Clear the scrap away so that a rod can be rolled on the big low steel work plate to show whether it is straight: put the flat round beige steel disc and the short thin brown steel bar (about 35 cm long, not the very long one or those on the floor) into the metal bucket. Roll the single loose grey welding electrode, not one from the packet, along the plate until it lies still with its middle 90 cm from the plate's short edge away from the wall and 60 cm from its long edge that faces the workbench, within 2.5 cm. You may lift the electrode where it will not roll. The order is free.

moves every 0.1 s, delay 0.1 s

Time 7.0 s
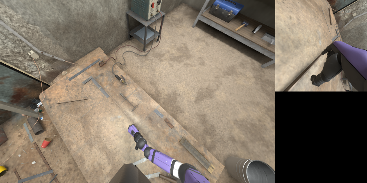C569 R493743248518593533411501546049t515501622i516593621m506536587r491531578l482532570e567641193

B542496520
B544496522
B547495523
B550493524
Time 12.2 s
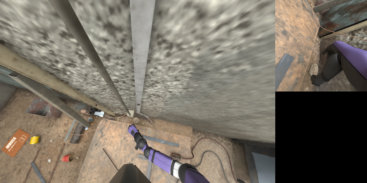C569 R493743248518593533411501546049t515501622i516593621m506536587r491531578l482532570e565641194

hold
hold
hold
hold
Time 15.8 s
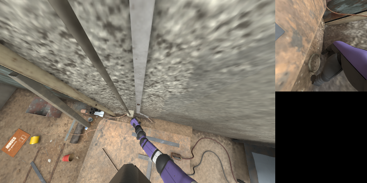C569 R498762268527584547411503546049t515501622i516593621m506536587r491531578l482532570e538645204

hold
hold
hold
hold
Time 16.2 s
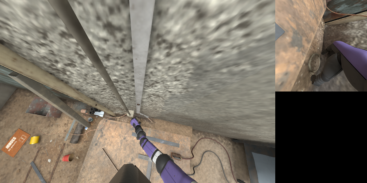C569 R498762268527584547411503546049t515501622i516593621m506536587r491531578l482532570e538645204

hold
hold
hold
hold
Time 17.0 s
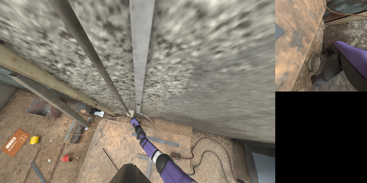C569 R498762268527584547411503546049t515501622i516593621m506536587r491531578l482532570e538645204

hold
hold
R500501499
R500503498
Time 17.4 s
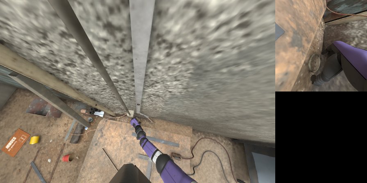C569 R498762268527584547411503546049t515501622i516593621m506536587r491531578l482532570e538645204

R500504498
R500503498
R500503498
R501504499
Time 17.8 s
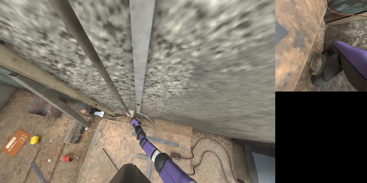C569 R498763267527584547411503546049t515501622i516593621m506536587r491531578l482532570e536645205

R500504500
R499504501
R500504500
R500504500
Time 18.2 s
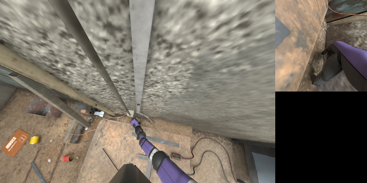C569 R499765267527584547411503546049t515501622i516593621m506536587r491531578l482532570e533645207

R500504500
R500504500
R500499501t502511501i501496501m500500499r500500499l501500500
Rt503527499i502476502m500499496r500499496l501499497
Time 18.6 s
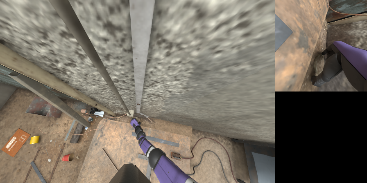C569 R498766267527584547411503546049t513500622i514592621m506536587r491531578l482532570e529644211

R503500500t503538494i503463498m500498496l502499496
Rt504538490i503462495m500498496r500499496
Rt505538489m500498496r500499496l502500496
Rm500498496r500499496l501499496
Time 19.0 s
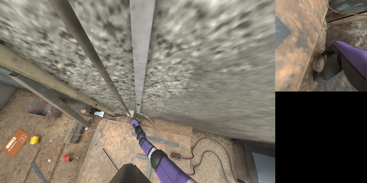C569 R498766267527584547411503546032t514512622i515584623m506534582r492530574l483531566e531645209

R501500500t504529493i503473498m500499496r500499496l501499496
R501499501t503519496i502482500m500499496r500499496l501499496
R501498501t502510499i501492501m500499496r500499496l501500496
R501499502t501500500i500502500m501499496r500499496l501500496
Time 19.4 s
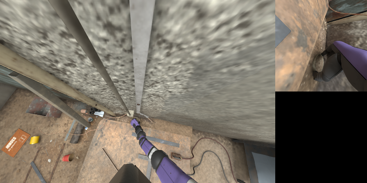C569 R499766267527584547411503546032t515512622i516586623m506532577r492529570l483530561e532645209

R501501502t500499500i500502500m500500498r500500497l500501500
R500502502m500502503r500501501l500501505
Rm500502507r500501505l499501508
R500501500m500502507r499501506l500501508
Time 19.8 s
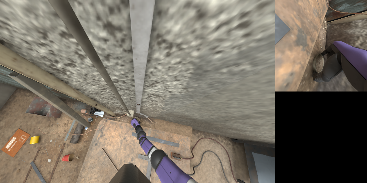C569 R499766268527584547411503546035t514510622i515588622m507533576r492529569l483531561e531645209

Rt501503500i500498500m500502506r499501504l500501506
Rt502512499i501489501m500501502r500501501l500501502
Rt503523496i502478500m500500498r500500497l501500499
Rt503531493i502468498m500498496r500499496l501499496
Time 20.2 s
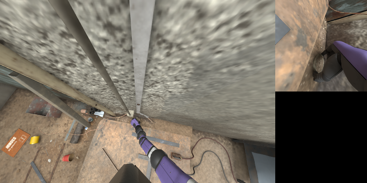C569 R499766268527584547411503546034t514512622i515587622m507535583r492531575l482531567e531645210

Rm500499496r500499496
Rt503531492i503466497m500499496r500499496l501500496
Rm500499496r500499496l501500496
Rt504530492m500499496r500499496
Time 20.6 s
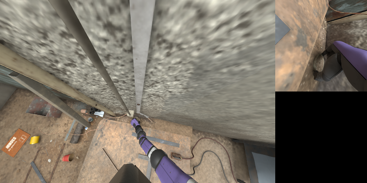C569 R499766268527584547411503546031t513514622i515587622m507533577r492529570l483531562e531645210

Ri503467497m500499496r500499496l501500497
Rm500499496r500500496
R501499499
R501496499t505530492m500500497r500500497l500501499
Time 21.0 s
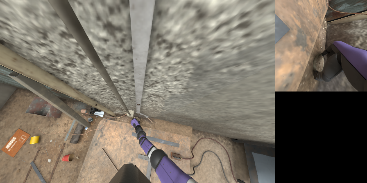C569 R499766268527584547411503546030t513514622i515586623m507532572r492529566l483530558e531645209

R501491497
R501486494t505530491i502468496r500500497
R499476492501499501500
R496467491501498502500
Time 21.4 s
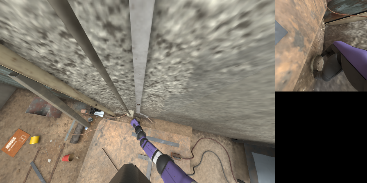C569 R499761266527584547411503546026t515516622i515582623m507532570r492529564l483531556e539645203

R497459490501498503500
R497453489500497503500
R496450488500496503500t501531490
R494450488501496504500
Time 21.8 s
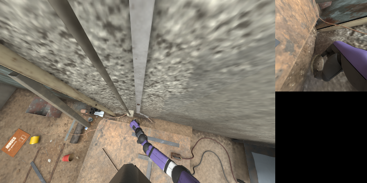C569 R497743261522585548409500542026t514516622i514582623m507532570r492529564l483531556e557643192

R495456490501496504500
R496465492501497503500
R497478496
R498491499
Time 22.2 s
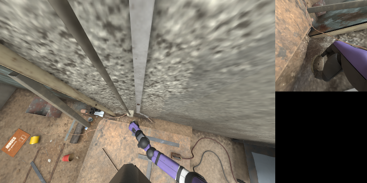C569 R495725257516585550408495538026t513516622i514582623m507532570r492529564l483531556e571638186

Rt501531490i504470497
hold
hold
B500501499
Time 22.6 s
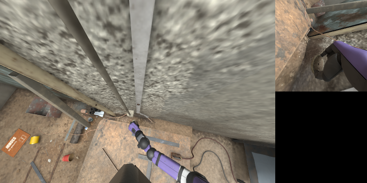C569 R495725257516585550408495538026t511516622i516582623m507532570r492529564l483531556e572638187

B498503497
B496506494
B495510490
B493513487
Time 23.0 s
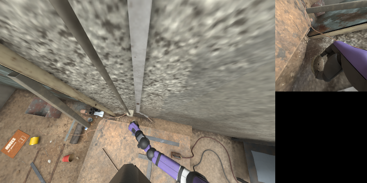C569 R495725257516585550408495538026t510516622i517581623m507532570r492529564l483531556e572638187

B490516484
Rt506531490 B488519481
B487523478
B485526476
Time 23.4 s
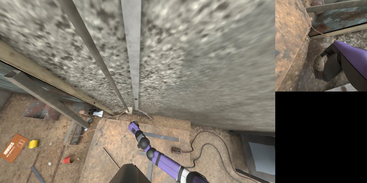C569 R495725257516585550408495538026t511516622i517581623m507532570r492529564l483531556e572638188

B481528473
B479530470
B477533468
B473535465
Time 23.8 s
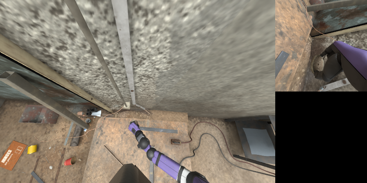C569 R496725257516585550408495538026t511516622i517581623m507532570r492529564l483531556e572638189

B470537463
B467539461
B464541459
B461543457
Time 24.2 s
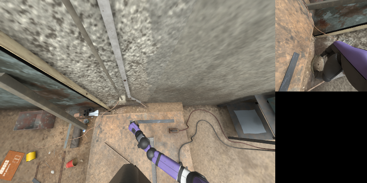C569 R495725257516585550408495538026t511516622i517581623m507532570r492529564l483531556e572638190

B457543455
B453543454
B450543452
B446543451
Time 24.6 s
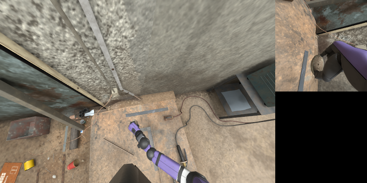C569 R495725257516585550408495538026t511516622i517581623m507532570r492529564l483531556e572638191

Rt506532490i501472496 B443543450
B441542449
B438539449
B435537448
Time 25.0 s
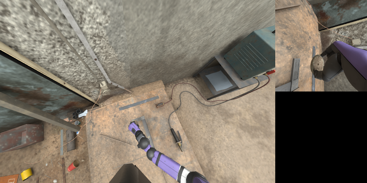C569 R495725257516585550408495538026t514515622i516581623m507532570r492529564l483531556e571638191

B433536448
B432533448
B431530448
Rt502532489 B430527448
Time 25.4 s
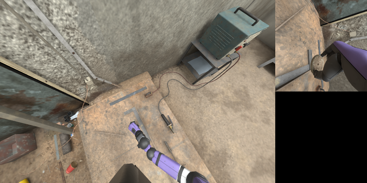C569 R495725257516585550408495538026t514515622i515581623m507532570r492529564l483531556e571638191

B430524448
B431521449
B431518450
B432514451
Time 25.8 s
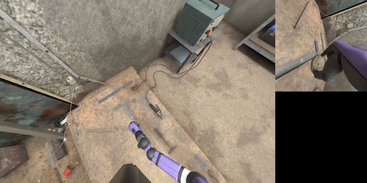C569 R495725257516585550408495538026t513516622i515582623m507532570r492529564l483531556e570638191

B434511452
B437509453
B439507454
Rt502531490i503470496 B442504456
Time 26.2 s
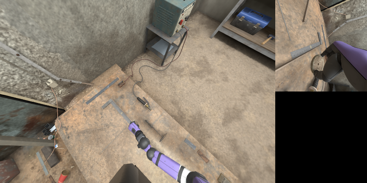C569 R495725257516585550408495538026t513516622i515582623m507532570r492529564l483531556e570638190

B445502458
B448500461
B452498463
B455497465
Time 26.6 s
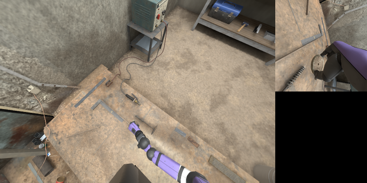C569 R495725257516585550408495538026t511516622i517582623m507532570r492529564l483531556e570638189

B459496467
B463496469
B467496472
B470495475
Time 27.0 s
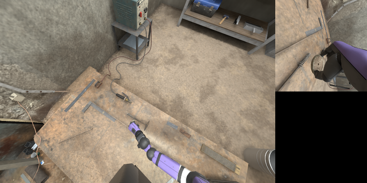C569 R495725257516585550408495538026t511516622i517582623m507532570r492529564l483531556e571638188

B474495477
B477495480
B481496483
B485497487
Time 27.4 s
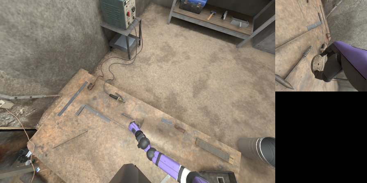C569 R495725257516585550408495538026t511516622i517582623m507532570r492529564l483531556e571638188

B489497490
Rt505531490 B492497492
B495499495
hold
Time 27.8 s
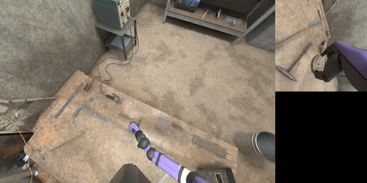C569 R495725257516585550408495538026t512516622i517582623m507532570r492529564l483531556e572638187

B498499498
B495498495
B490497492
B486496489
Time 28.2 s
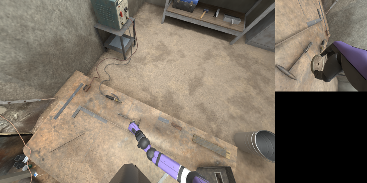C569 R495725257516585550408495538026t512516622i517582623m507532570r492529564l483531556e572638187

B483495485
B480494482
B476493479
B473491476
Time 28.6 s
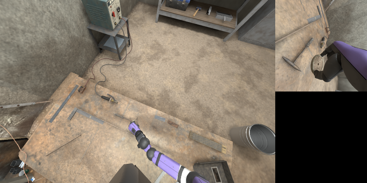C569 R495725257516585550408495538026t512516622i517582623m507532570r492529564l483531556e571638188

B469489474
B466487471
R501499500500499500500 B463485468
B460483466
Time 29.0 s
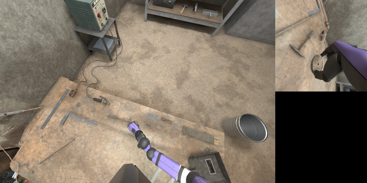C569 R495725257516585550408495538026t512516622i517582623m507532570r492529564l483531556e570638188

R500500499 B457481463
B454478461
B451475459
B449472457
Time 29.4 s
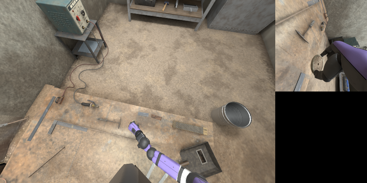C569 R495725257516585550407495537026t512516622i517582623m507532570r492529564l483531556e569638187

B448468455
B447465454
B446463452
B445459451
